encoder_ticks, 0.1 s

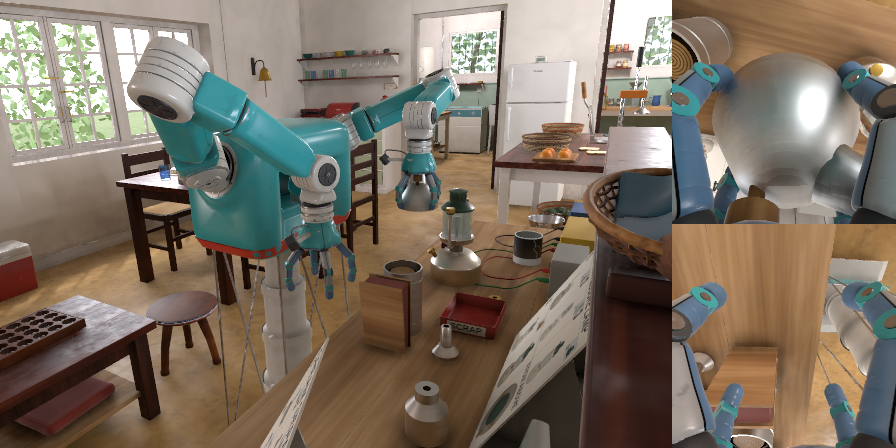R joints 122 71 -126 137 -80 53 116, 319 -252 215, 1 0 -100, -75 67 0, 104, tips 0 -59 123, 59 0 123, 0 59 123, -59 0 123. L joints 107 58 -88 124 -71 77 -125, 345 152 283, -1 1 -100, -87 49 1, 95, tips 0 56 124, 53 0 123, 0 -53 123, -54 0 123. Torso joints 471. Base. Camera 813 -929 587, -53 79 -29, 84 55 -4
3441,2851,614,3603,1140,2655,3373,104,0,-59,123,59,0,123,0,59,123,-59,0,123,3262,2713,1052,3462,1241,2927,622,95,0,56,124,53,0,123,0,-53,123,-54,0,123,471,0,0,2048

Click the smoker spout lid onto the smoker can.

3442,2852,614,3603,1142,2656,3371,104,0,-59,123,59,0,123,0,59,123,-59,0,123,3236,2625,1042,3403,1197,2905,538,80,0,35,123,19,0,118,-2,-19,117,-19,0,118,470,0,0,2048
